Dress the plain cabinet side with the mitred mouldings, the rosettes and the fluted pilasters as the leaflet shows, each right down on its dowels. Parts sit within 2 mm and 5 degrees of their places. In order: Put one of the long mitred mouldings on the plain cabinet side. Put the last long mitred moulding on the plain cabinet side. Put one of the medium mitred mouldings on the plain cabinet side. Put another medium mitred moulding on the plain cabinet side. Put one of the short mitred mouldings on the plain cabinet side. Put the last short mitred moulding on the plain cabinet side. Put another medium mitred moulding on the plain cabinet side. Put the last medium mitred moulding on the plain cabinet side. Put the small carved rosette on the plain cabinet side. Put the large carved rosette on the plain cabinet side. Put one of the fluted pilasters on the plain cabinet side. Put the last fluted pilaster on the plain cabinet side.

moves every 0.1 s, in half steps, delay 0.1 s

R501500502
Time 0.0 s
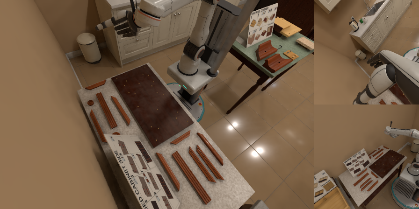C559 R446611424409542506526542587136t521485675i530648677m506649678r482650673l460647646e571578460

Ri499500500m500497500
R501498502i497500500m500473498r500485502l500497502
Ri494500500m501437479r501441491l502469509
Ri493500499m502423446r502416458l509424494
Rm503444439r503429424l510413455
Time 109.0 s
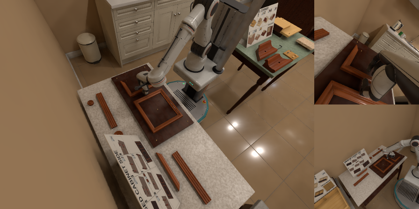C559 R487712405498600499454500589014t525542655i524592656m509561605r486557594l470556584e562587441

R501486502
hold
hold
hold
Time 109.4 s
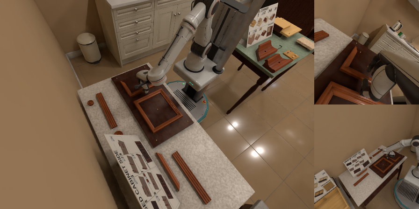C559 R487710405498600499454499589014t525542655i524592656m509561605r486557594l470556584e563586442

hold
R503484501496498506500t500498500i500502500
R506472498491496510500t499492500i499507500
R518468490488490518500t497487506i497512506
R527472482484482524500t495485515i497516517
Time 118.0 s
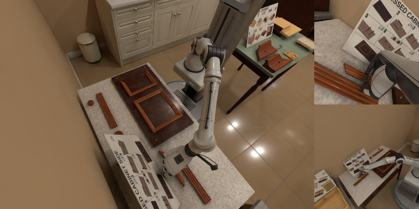C559 R535719275500600499414499449000t524550655i526581658m509562605r486557594l470556585e576623395

Rt500504500
R499500503t500504500
Rt500504500
Rt501504500
Rt501501499i500497499
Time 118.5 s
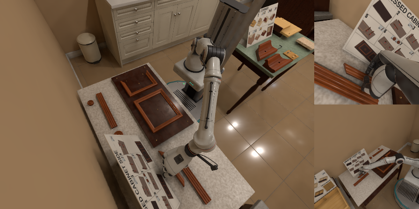C559 R535719275500600499414500449000t524553654i526582657m509562606r486557594l470556585e576624395

Rt501503498i501494497m500500496r500500497l501500497
Rt501507496i501490495m500499495r500500496
Rr500500496l501501496
R502494504m500500495r500500496l501501496
R500486504m500500495r500500496
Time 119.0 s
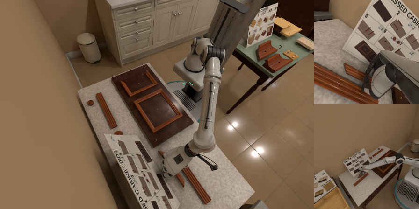C559 R535719275500600499414500449000t524553654i526581657m509561601r486557590l470556582e576624395

R498470505r500501496l501501497
R491456510500502500500m500500496r500501496l500501497
R475450528500510500500m500500496r500501496l500501497
R457454551500518500500
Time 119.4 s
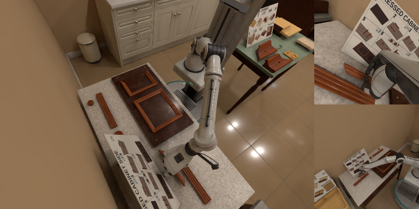C559 R534714276500600499414499450000t524553655i526581657m509561596r486558585l470558577e576621396

R439460576500526500500m500501496r500501496l500501497
R430470595502532499500
R427480605502534499500
R432486610502534499500t502509496m500502498r499502499l500501499
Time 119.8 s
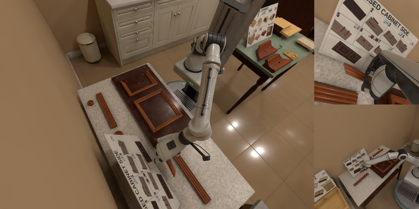C559 R522706291500600499406500466000t524553655i526581657m509562591r486559581l469559574e573611404

R436488614503536501500
R441490616503536501500
R446492619503536501500
R450494622504536500500
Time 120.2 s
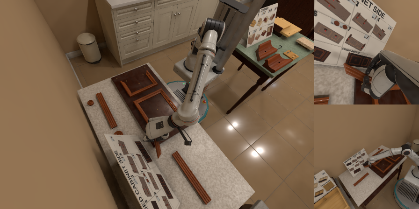C559 R508704314500600498400500491000t524553655i526581657m509564589r486560580l469560573e569601415

R452494623504536500500
R457496623504534500500
R459496624503534501500
R462496625503536501500
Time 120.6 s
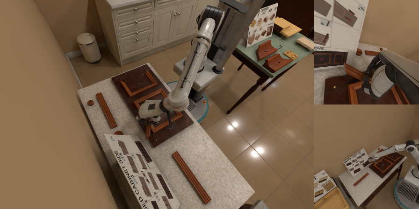C559 R497703340500600498401500517000t524553655i526581657m509564589r486560580l469560573e568593425

R462496625504536500500
R464498624504534498500
R465498626502534499500
R465498628503534501500
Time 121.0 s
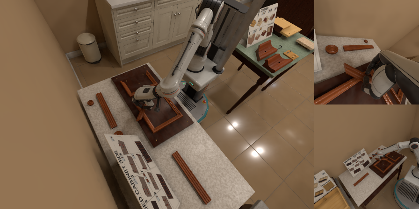C559 R489703366500600499409501542000t524553655i526581657m509564589r486560580l469560573e567588436

R465498628504536500500
R465498626504536500500
R464500624503534501500
R465500626503534501500
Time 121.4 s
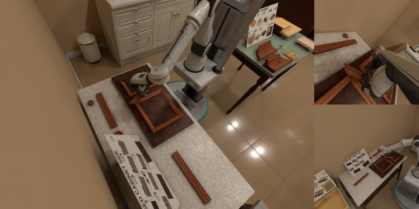C559 R481703392500600499423501563000t524553655i526581657m509564589r486560580l469560573e566585445

R463500627504536500500
R461500623504536500500
R464502604503530501500
R469504589503526501500
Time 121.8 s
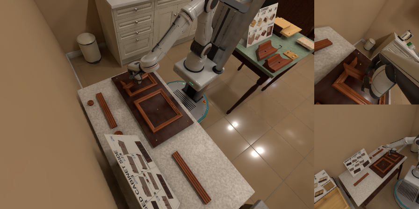C559 R473703419500600499441501581000t524553655i526581657m509564589r486560580l469560573e564583451

R476508567503520501500
R483512546503514501500
R492514523
R497516508
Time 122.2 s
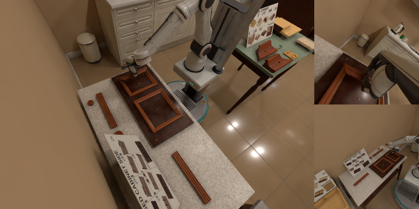C559 R467704433500600499453501588000t524553655i526581657m509564589r486560580l469560573e560584454

R500512500
R502508499
hold
hold
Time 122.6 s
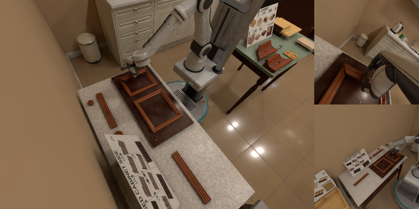C559 R467708434499600500454500589000t524553655i526581657m509564589r486560580l469560573e558585453

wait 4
R502500499
hold
hold
R501498502
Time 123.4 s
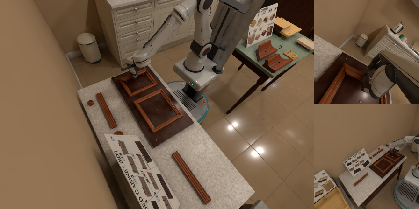C559 R467708434499600500454500589000t524553655i526581657m509564589r486560580l469560573e558585453

hold
R502504504497500499500
R502510506497500497500
R503512507497500497500
R502512506497500499500t501509495i502492497r500501499
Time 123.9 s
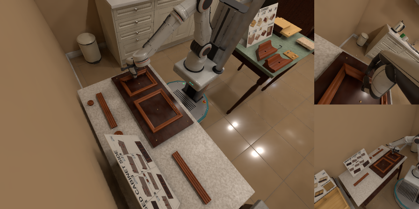C559 R467710435501600499454502589000t524553655i526581657m509564589r486560580l469560573e558585453

R502508504
R501504502
hold
hold
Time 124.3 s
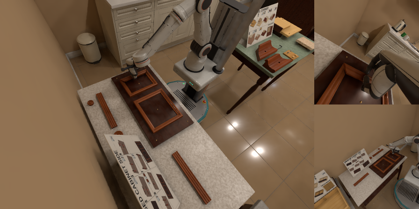C559 R467712435501600498454503589000t524553654i527581658m509564589r486561579l469560573e557585453

hold
R502502499500502500500
R503506497502502499500
R503508497504502500500
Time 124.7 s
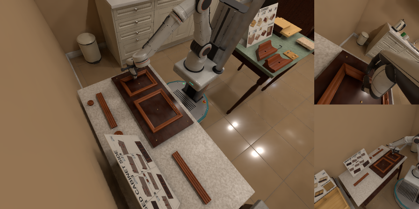C559 R467712435501600498455502589000t524553654i527581658m509564589r486561579l469560573e557586453

R502506499
R501506502
R502504504
R502504504i501491494
